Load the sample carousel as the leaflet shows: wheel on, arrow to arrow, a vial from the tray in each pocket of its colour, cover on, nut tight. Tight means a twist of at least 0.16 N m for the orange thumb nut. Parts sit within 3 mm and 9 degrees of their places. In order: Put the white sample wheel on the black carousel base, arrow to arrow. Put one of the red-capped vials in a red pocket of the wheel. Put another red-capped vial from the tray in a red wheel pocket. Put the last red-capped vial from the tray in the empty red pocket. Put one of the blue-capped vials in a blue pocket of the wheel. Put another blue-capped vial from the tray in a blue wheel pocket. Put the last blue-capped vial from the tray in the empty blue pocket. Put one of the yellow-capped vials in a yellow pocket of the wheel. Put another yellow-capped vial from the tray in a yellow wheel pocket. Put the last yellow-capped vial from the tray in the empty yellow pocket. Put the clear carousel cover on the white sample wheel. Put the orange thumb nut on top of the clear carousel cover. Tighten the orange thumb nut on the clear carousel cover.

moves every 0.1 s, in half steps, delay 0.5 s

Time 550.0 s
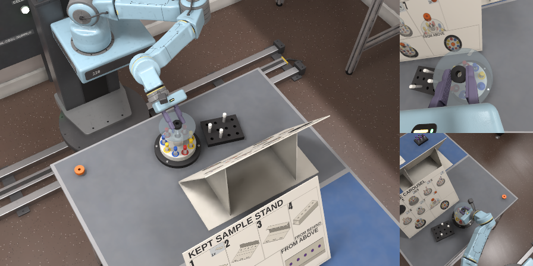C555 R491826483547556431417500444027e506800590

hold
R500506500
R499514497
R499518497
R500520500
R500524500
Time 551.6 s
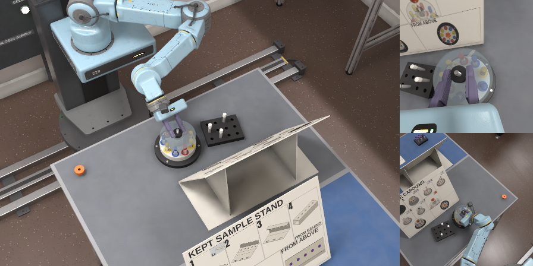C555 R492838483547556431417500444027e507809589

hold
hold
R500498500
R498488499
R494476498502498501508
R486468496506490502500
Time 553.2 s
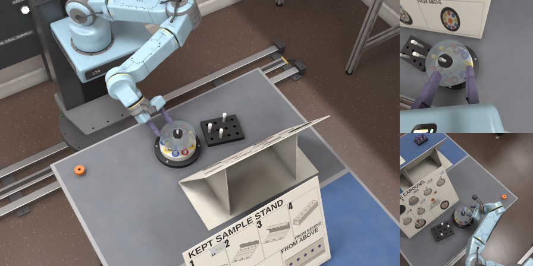C555 R478833481560569460446499416050e494783566

R428518481494434530500
R431520478491434527500
R430524475487434527500
R432526472483436525500e484518476
R435528469482434523500e491520481
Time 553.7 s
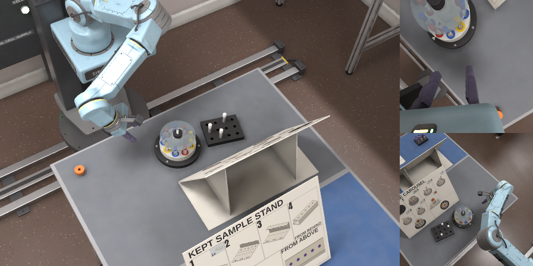C555 R458835477551586503508499400050e471770544

R436530467479436519500e491514485
R440528468476440516500e491508490
R446526473478448512500e492504492
R456524480484460508500
R477522488490476504500
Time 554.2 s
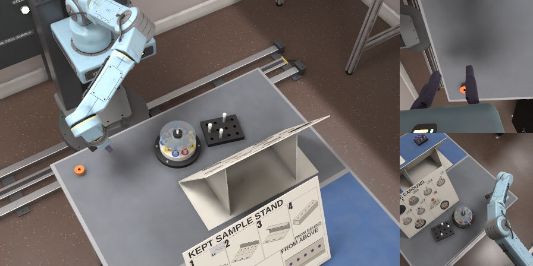C555 R438841471519597516566499425050e460771535

R491520496495490502500
R498514499497498501500
hold
R500502500
hold
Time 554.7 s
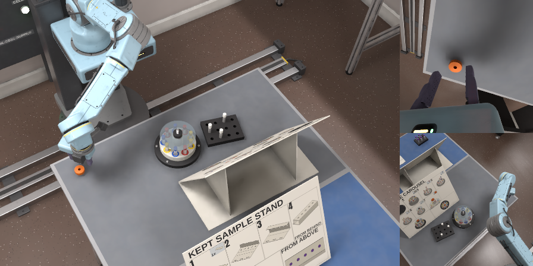C555 R423848463501600503595500469050e457773531

hold
hold
hold
R495510496500500500492
R490522494
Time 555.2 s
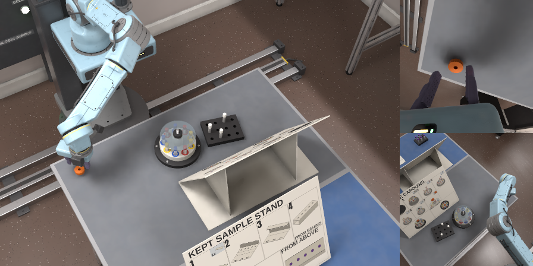C555 R421852462500600500596500474050e457774531

R490528494
R493528497
R494524500
R496516500
R498508499
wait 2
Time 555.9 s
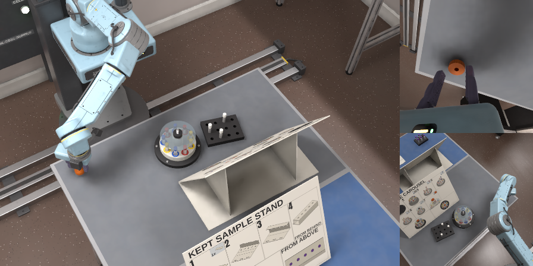C555 R420856461500600500596500474042e456777529

R499500502500500500460
R499500502500500500460
R500500500500500500460
hold
hold
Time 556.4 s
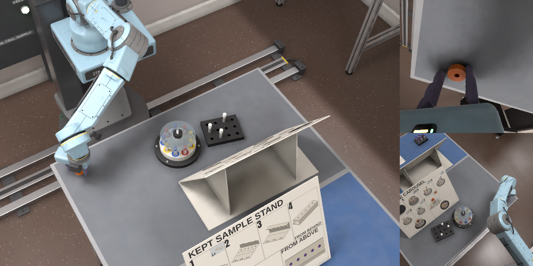C555 R419859461500600500596500474042e455779528

hold
hold
hold
R500486500
R504470502500496500500
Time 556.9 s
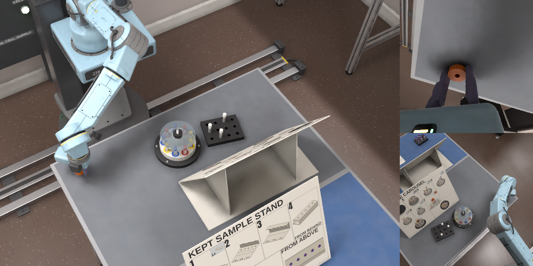C555 R419859461500600500596500474030e455779528

R520460508500482500500e509474519
R541456517500466500500
R563458526500446500500
R576458532500432500500
R583460535500426500500e523446553
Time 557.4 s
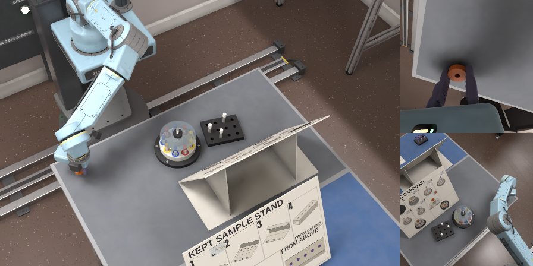C555 R419857461500600500597500474030e455778528

R582462536502424501500e520452552
R580464536502424501500e512452548
R579464533500426500500e507456546
R578466532500426500500e506460544
R578468532500426500500e503466540
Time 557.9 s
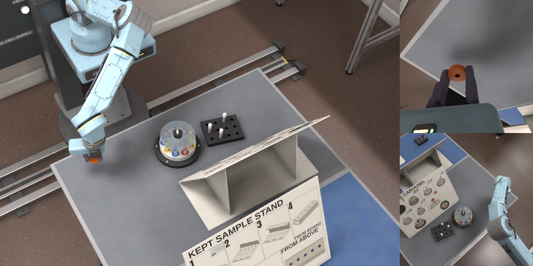C555 R434846467500600500598500520030e459766537

R578470530501428498500e501470535
R578474530501428498500
R581476529500424500500
R581480529500426500500
R578484526500428500500
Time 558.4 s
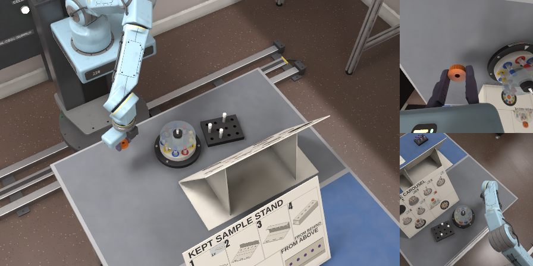C555 R456836477500600500559500580030e462754551

R575486523500432500500e509498515
R561488519500442500500e511502511
R552494515501454498500
R529504508501474498500
R512512503500488500500
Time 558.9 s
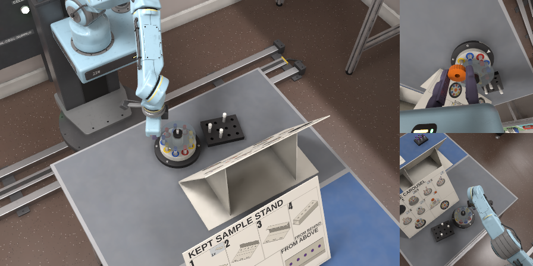C555 R478829485500600500492500600030e462747558

R504510502
R502504501
R500502500500500500500
hold
hold
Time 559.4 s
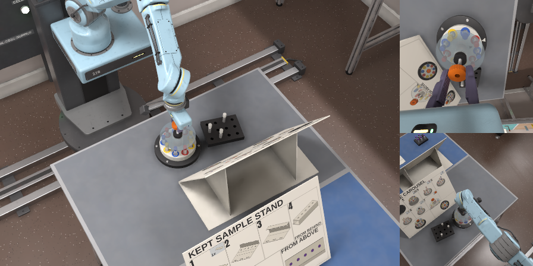C555 R491828489500600500452500587030e464747560

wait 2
R499504502
R499508502
R499512502
R500514500
R500514500
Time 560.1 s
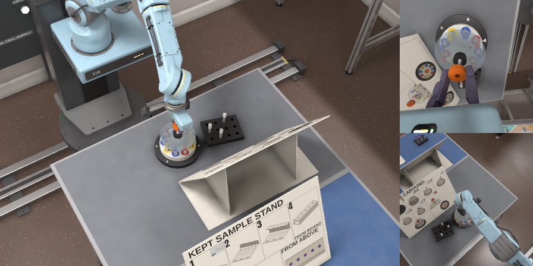C555 R492829489500600500451500587030e465748560

R500516500
R500514500
R500512500
hold
hold
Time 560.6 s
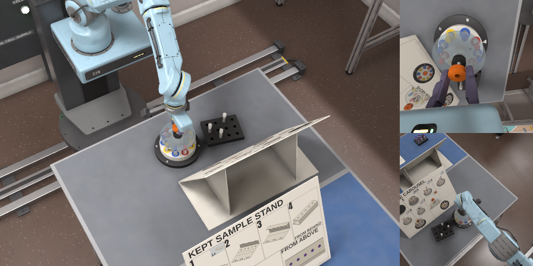C555 R492832490500600500451500587030e465748560

R503504503500532500500
R509504504500566500500
R512504503500590500500e538520518
R514504502500604500500e545528521
R513504499500610500500e544532518
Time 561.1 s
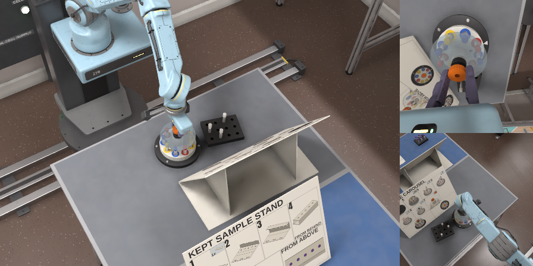C555 R492834490500600500451500587030e466749559

R514504497500610500500e541534515
R513504495500610500500e538536512
R512504492500610500500e537542509
R508502490500610500500e536544506
R506502490500610500500e533544503
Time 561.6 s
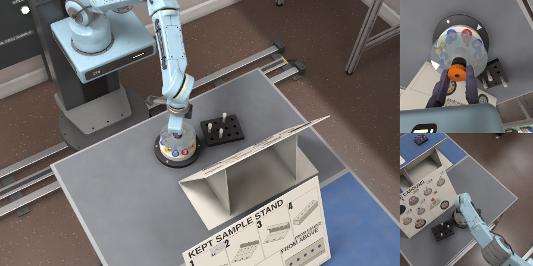C555 R494834490500600500522500598030e472753563

R505502489500610500500e530546500
R503502488500608500500e529546499
R500502489501608498500e525546497
R498502490499610497500e523546497
R495502491500612500500e520546498
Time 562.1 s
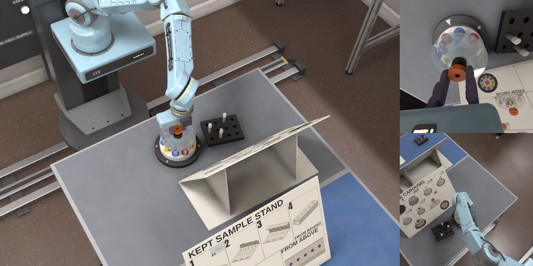C555 R497834487500600500595500530030e483763566

R494502493501612498500e519546495
R492502494499610497500e519546497
R491500496498610499500e518548499
R492500499498610499500
R491500501498610499500
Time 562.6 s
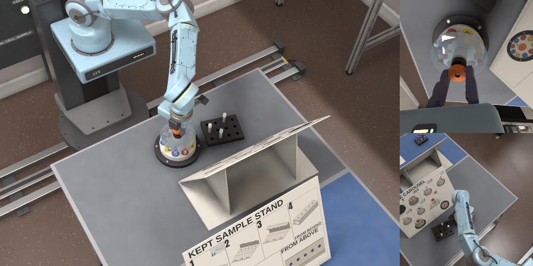C555 R496834484500600500575500434030e490775565

R491500505498608499500
R493500506498612499500e514550502
R496500509498612499500e514556502
R498500510498608499500e512552503
R500500511498596499500e509546499
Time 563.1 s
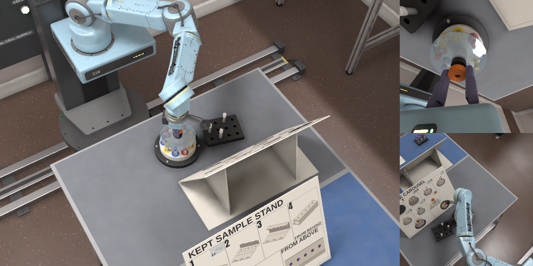C555 R492835483499600500481500402030e494788564

R501500509498580499500
R502500505498548499500
hold
hold
R504500500498500499515
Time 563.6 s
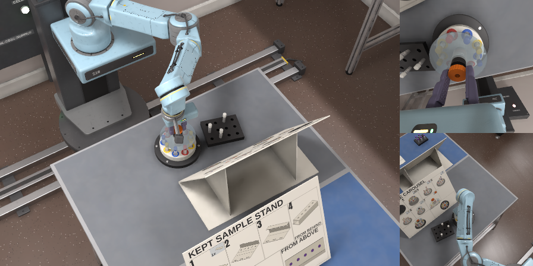C555 R490835485500600501406500465030e497800564

R504500500498500499514
hold
hold
R503500499500500500500
R497500501
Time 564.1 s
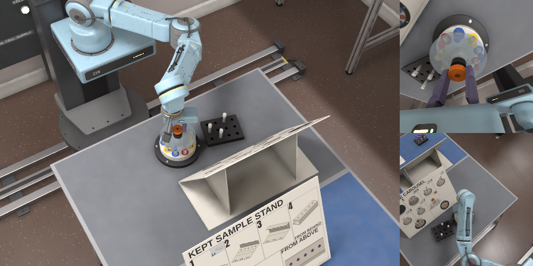C555 R489835486500600501400500493030e498805564

R491498501500494500500
R492498494500468500500
R499498487500436500500
R507500483500410500500
R509500484500396500500e489458495
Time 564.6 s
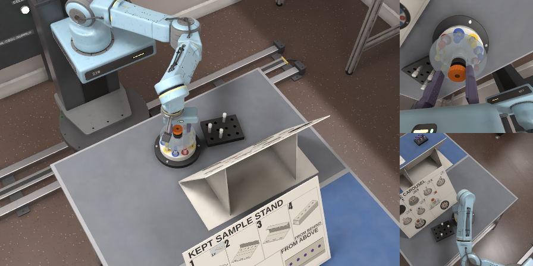C555 R489835486500600500400500493044e498805564

R512498486500392500500e487458495
R516498487500390500500e485454494
R519498491500390500500e484454496
R521500496500388500500e486456498
R522500500500388500500e486458503
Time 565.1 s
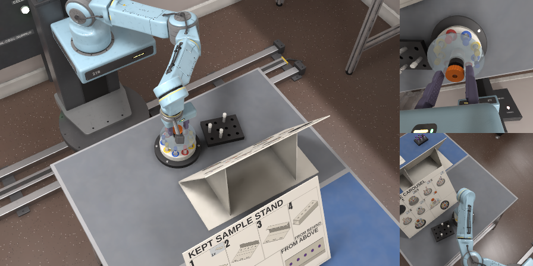C555 R489835483500600500418500443044e497798563

R520500504499390502500e487460505
R520498508500390500500e486458507
R516498513500390500500e485456509
R511500515500390500500e485456511
R509500519500388500500e483456510
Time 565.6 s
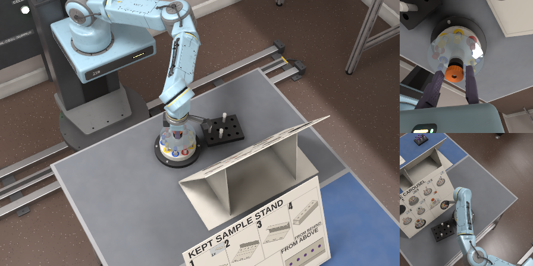C555 R494835481500600500510500401044e493786562

R507498520499390502500
R502498522499390502500
R496500520500392500500
R492500518500392500500e472456504
R489498517500390500500e471460503
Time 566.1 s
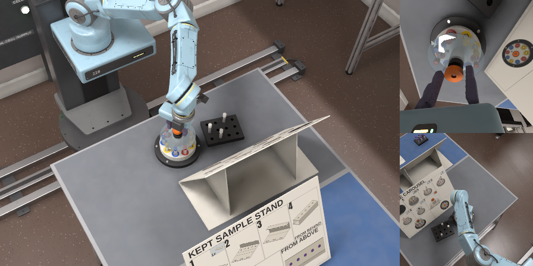C555 R498834484501600500592499461044e489774564

R485500515500390500500e464458498
R480500511500390500500e460460492
R482498508499388502500e459462489
R481498503499390502500e459468485
R479500498500392500500e456472480
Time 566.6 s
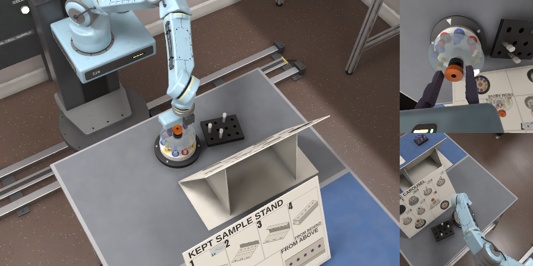C555 R498834490500600500579500561044e482761566

R480500496500404500500e461480479
R485498494500420500500e468486482
R496500494500454500500
R504500491500486500460
R505500493500500500460
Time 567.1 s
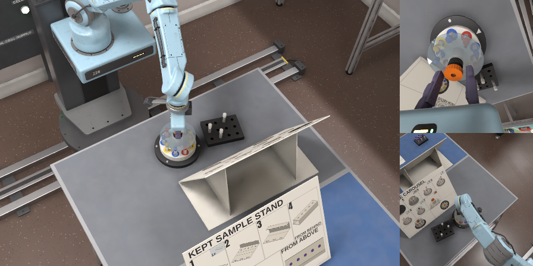C555 R493834492500600500486500599044e471751563

R501500498500502500460
R498500499500502500467
hold
R497500503
R498500504500506500500
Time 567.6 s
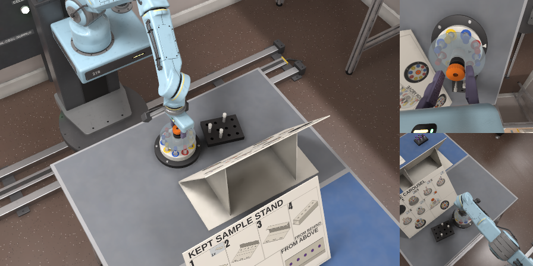C555 R491834490499600500441500581039e464748559

R503500503500534500500
R507500505500564500500
R509502504500588500500e534516518
R512502503501604498500e542524520
R513502499500610500500e542528520
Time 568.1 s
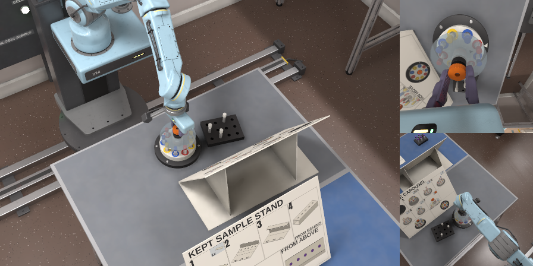C555 R491834489500600500442500581030e465749559

R514502497500612500500e541532517
R513502495500612500500e540536514
R511502494500608500500e538538512
R508502490500608500500e536540506
R506502490500612500500e535544504
